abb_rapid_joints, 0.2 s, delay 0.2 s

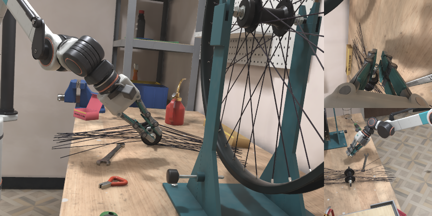R joints 8 40 122 43 72 -157, 822 53 80, 40 60 -69, -45 -53 -72, 14. Torso joints 18. Camera 1302 -673 275, -52 84 -15, 84 54 10
MoveAbsJ [8.1,40.3,122.4,43.2,71.7,-157.3], vmax, fine, tool0;
g_MoveTo 14.2;
Set_torso [18.2];

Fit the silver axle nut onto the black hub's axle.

MoveAbsJ [9.3,47.0,124.9,57.1,79.3,-158.6], vmax, fine, tool0;
g_MoveTo 0.0;
